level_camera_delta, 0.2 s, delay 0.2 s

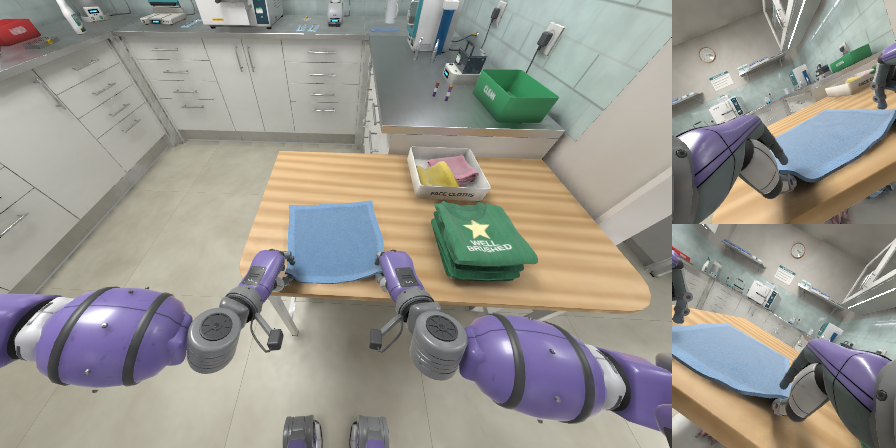R 101 483 245, -13 88 46, -5 -47 88, 8, tips 15 30 124, 15 63 125, 7 44 73, -10 40 66. L -108 483 244, 25 87 43, -8 46 -88, 9, tips 15 -30 124, 15 -64 125, 7 -44 73, -10 -40 65. Base. Head 0 52. Camera 1310, 0 78 62, 100 0 0

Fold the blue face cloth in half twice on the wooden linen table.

R500498490500500500506t500497500i500504500m500500501r500500500 L500499490500500500505t500503500i500496500m500500501r500500501
